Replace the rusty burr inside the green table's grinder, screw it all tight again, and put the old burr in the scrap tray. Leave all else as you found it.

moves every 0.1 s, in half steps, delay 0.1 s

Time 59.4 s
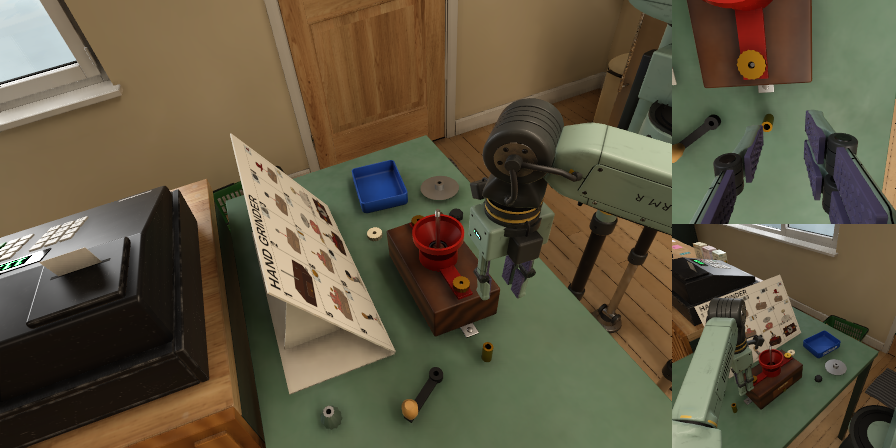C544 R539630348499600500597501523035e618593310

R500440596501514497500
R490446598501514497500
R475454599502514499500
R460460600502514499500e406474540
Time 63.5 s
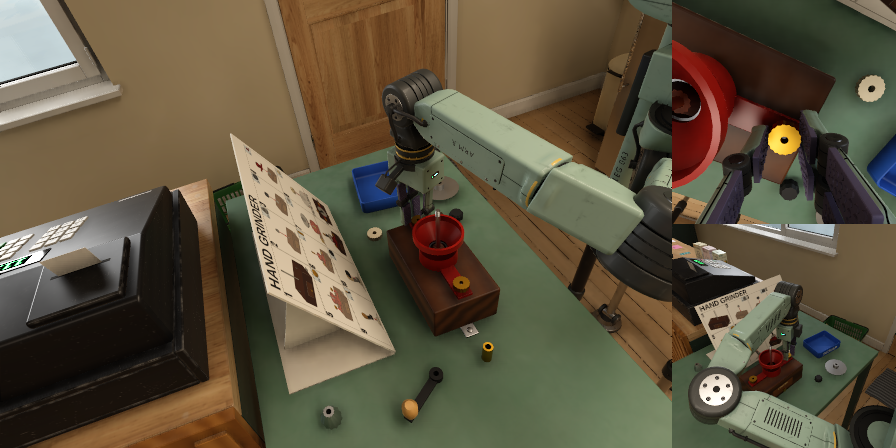C544 R515642396500600500426500567025e572594326

R501500502500386500500e503494501
R501500502500398500500
R501500502500428500500
R501500502500464500500
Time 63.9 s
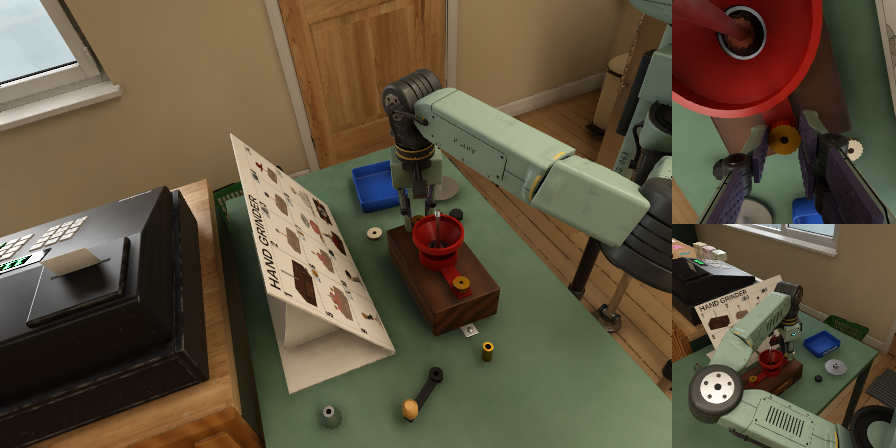C544 R515642396500600500400500496025e573592327

hold
hold
R501500502500500500514
R501500502502500499509
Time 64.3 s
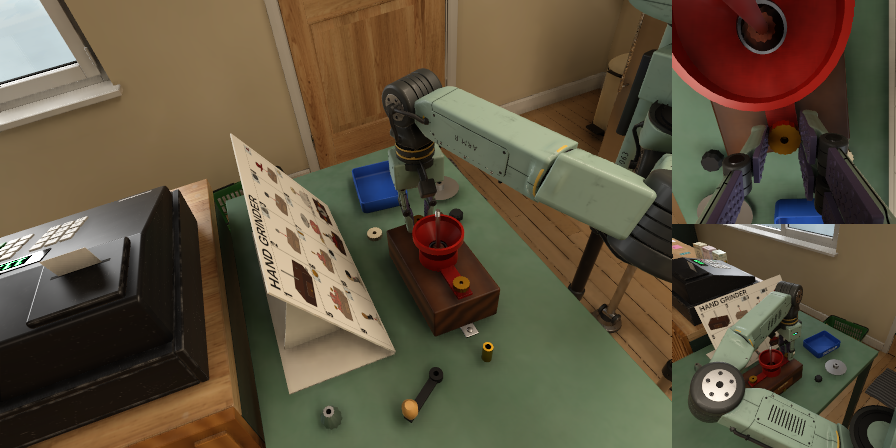C544 R515642396500600500401500487025e574590327

hold
R497500499500502500500
R497500499500510500500
R500500500500550500500
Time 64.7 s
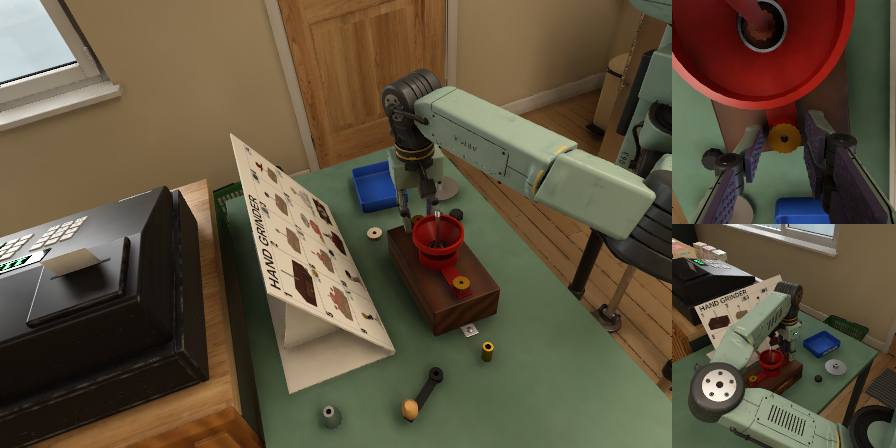C544 R515642396500600500401500488034e574590327

R501500502500594500500e479542493
R499500503500618500500
R498500501498624501500
R500500500499624503500
